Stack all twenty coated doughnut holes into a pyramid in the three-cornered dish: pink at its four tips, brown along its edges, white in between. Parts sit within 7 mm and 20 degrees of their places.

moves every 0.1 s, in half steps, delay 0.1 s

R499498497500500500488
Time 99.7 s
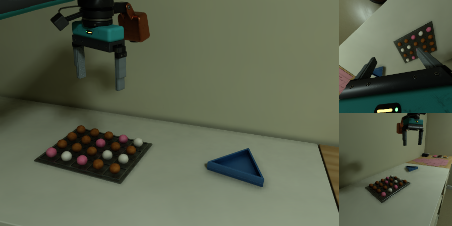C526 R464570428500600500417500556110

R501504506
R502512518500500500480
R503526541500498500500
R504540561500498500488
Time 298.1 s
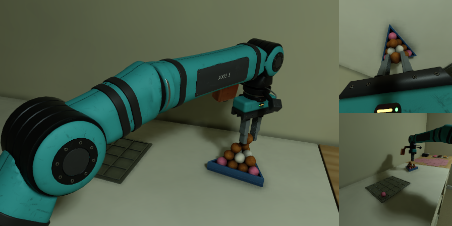C526 R560616450500600500416500446027

hold
R498498499
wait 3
R496496499
R494496501
hold
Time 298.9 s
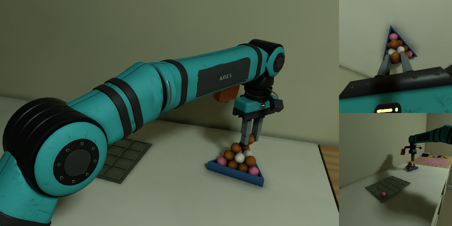C526 R561616450500600500416500446027

hold
hold
hold
R496514499
R496532499
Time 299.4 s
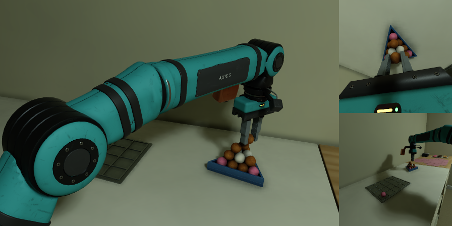C526 R560616451500600500416500446027

R497544498
R498542499
R498532499
R497520501503500499512
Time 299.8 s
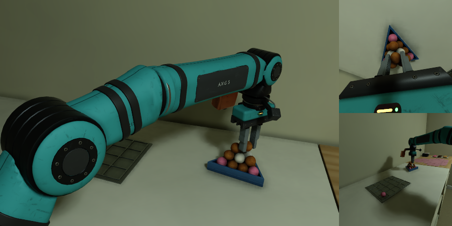C526 R560623450500600500416500446027

R497510501
hold
R497500498500500500500
R498494499
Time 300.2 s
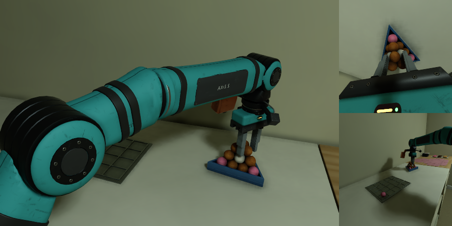C526 R560625451500600501416500446039

R496474499
R487454501
R457444502
R422450505
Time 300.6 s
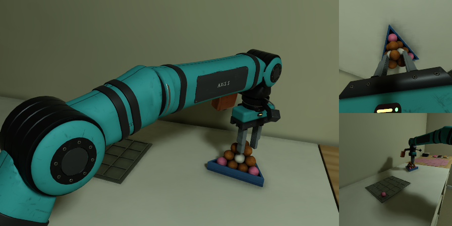C526 R559620451500600500416500446039

R385464509
R361478512
R350488511
R342494511
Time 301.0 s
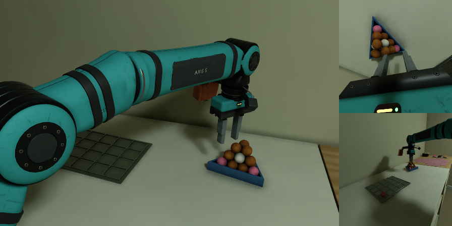C526 R540616452500600500416500446039

R342496511
R341498510
R341498513
R341500513
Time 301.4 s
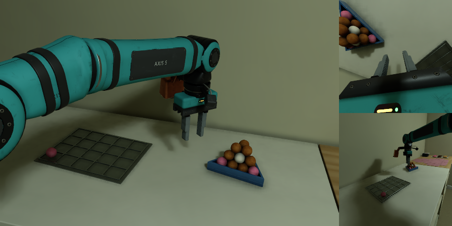C526 R516616454500600500416500446039

R342500511
R342502511
R343502510
R342504511
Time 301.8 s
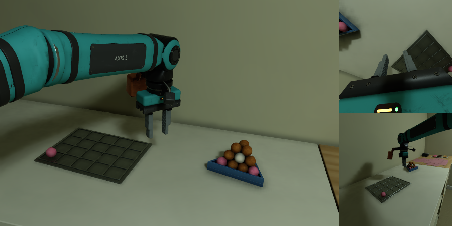C526 R491616455500600500416500446039

R344504512
R342506511
R345508511
R343510510
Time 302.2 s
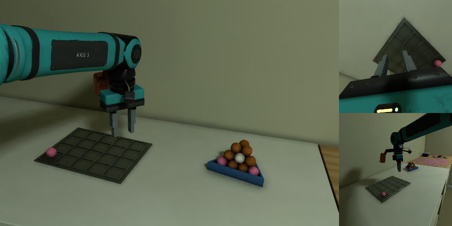C526 R467618457501600500416500446039

R345514511
R345516511
R345522511
R348526510
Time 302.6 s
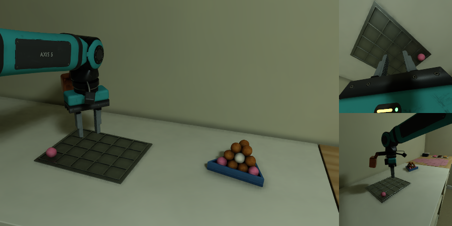C526 R443620459501600500416501446039

R361536509
R379540507
R413544504
R443542502
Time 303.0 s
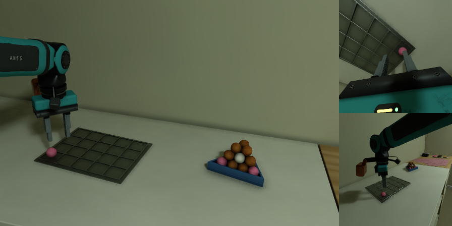C526 R423627460501600500416500446039

R471530500
R488516499
hold
hold
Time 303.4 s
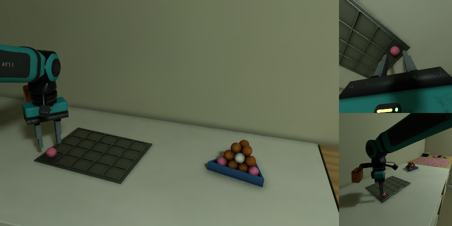C526 R419631461500600500416500446039

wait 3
R502498497
hold
hold
R502516497
R502536497
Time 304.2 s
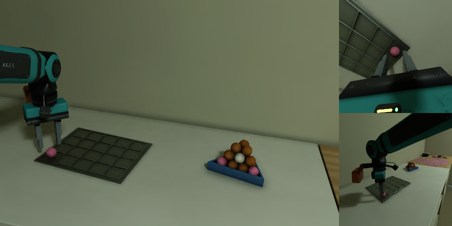C526 R420631461500600500416500446039

R502548497
R502544497
R502528497
hold
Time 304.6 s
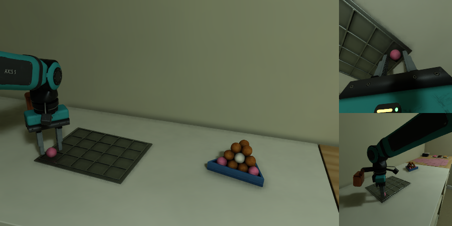C526 R420638460500600500416500446039

hold
R499498497500500500497
R499496497500500500496
hold
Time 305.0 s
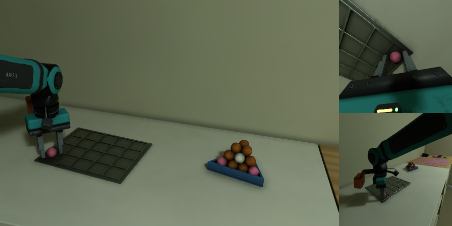C526 R420639460500600500416500446035

R501496498500500500497
hold
R501498498500500500497
hold
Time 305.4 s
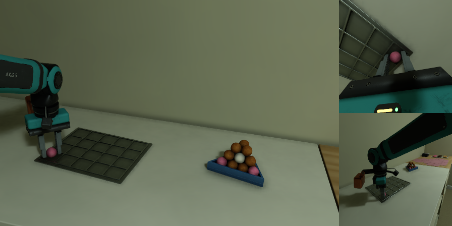C526 R420639460500600500416500446029

hold
R499498497500500500497
hold
hold
hold
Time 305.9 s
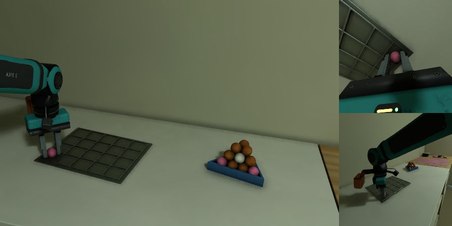C526 R420639460500600500416500446027

R501474498
R506448499
R521420497
R542404495
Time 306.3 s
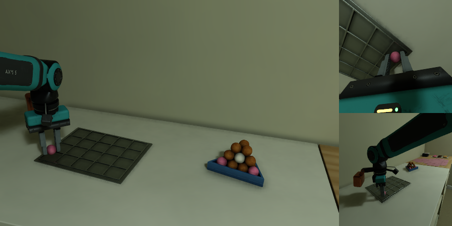C526 R421634460500600500416500446027

R575402493
R603408490
R628422490
R642438490
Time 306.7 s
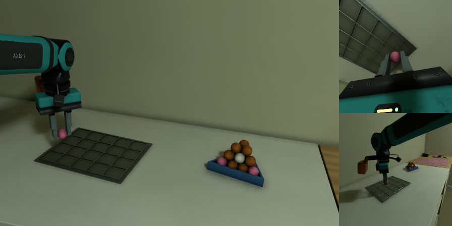C526 R434620460500600500416500446027

R649452490
R653464488
R655474489
R658480489
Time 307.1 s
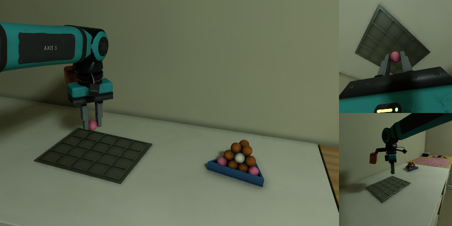C526 R457613459499600500416499446027

R658484489
R658488489
R658492489
R656496488
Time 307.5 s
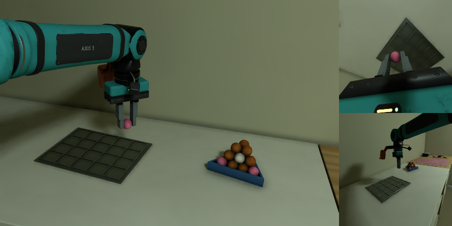C526 R482612458499600500416499446027

R658498489
R656498488
R658498489
R658498489
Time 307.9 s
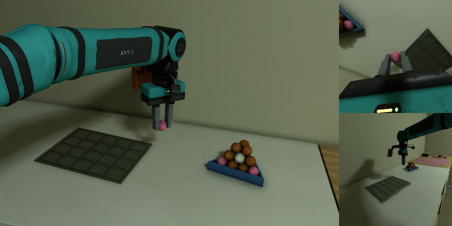C526 R506611457499600500416499446027

R658498489
R655498489
R655498489
R652498490
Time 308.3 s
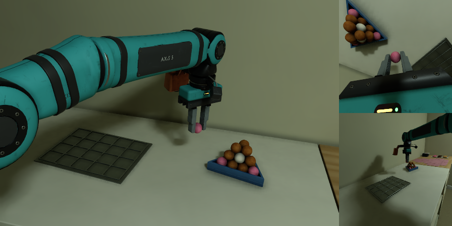C526 R531611456499600500416499446027

R645500490
R629502491
R602506492
R575508493
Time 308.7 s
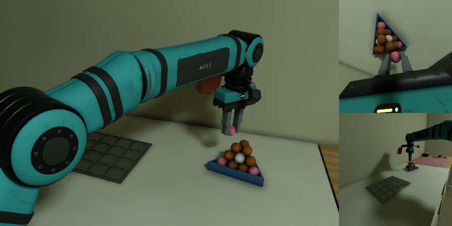C526 R550612455499600500416500446027

R544506496
hold
hold
hold
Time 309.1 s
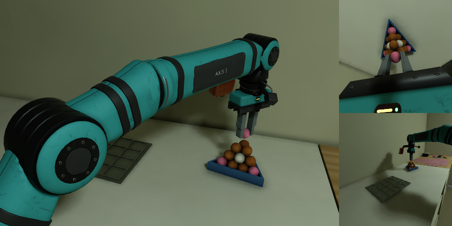C526 R558613454500600500416500446027

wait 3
R494498501
hold
R494498501
hold
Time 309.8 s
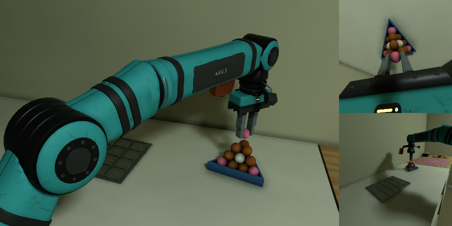C526 R558613455500600500416500446027

hold
R496508499
R496516499
R496524499
R498522499
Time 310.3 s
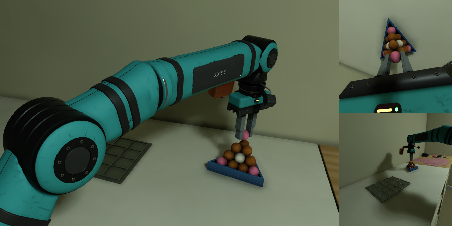C526 R557616455500600500416500446027

R498516499
R498510499500500500512
hold
hold
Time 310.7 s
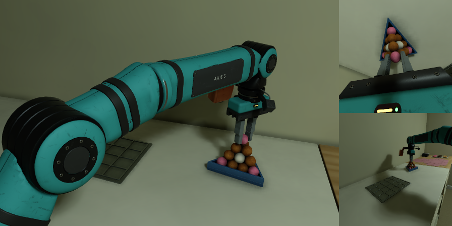C526 R557618455500600500416500446039

hold
R498498499
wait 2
R498478499
R497456498501500498508
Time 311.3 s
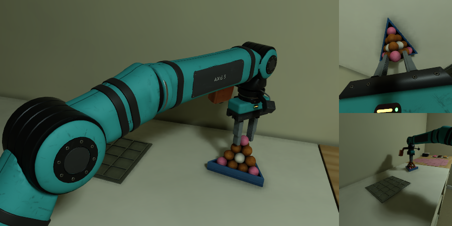C526 R558618455500600500416500446039

R490430493
R481414485500500500507
R464408468
R449410451500500500508
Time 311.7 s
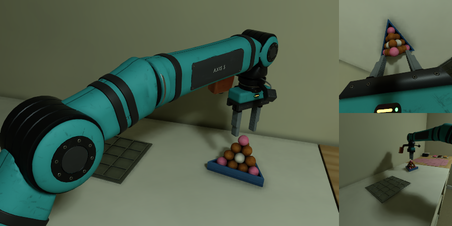C526 R556607453500600500416500446054

R432418432
R420430422500500500508
R415446415
R412458413
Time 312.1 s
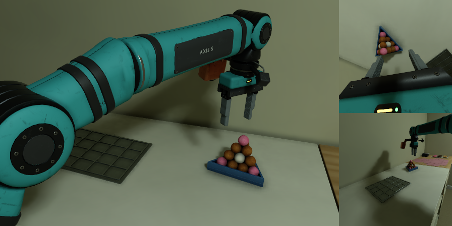C526 R545596442500600500416500446070

R417468417
R422474423
R436480437
R452486453
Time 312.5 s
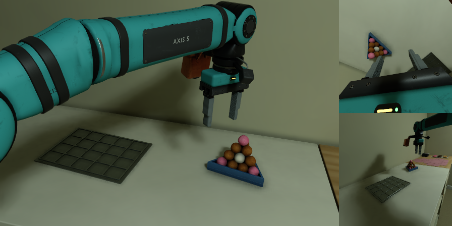C526 R533592429500600500416500446070

R470490473
R484496484
hold
R497498498
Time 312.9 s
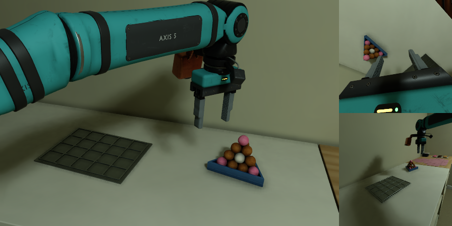C526 R530591426500600500416500446070

hold
hold
hold
hold
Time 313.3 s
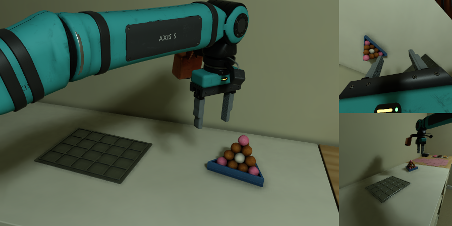C526 R530591426500600500416500446070

hold
hold
hold
hold
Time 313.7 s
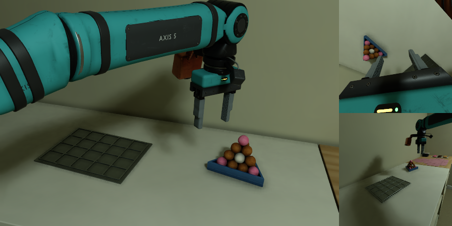C526 R530591426500600500416500446070

done
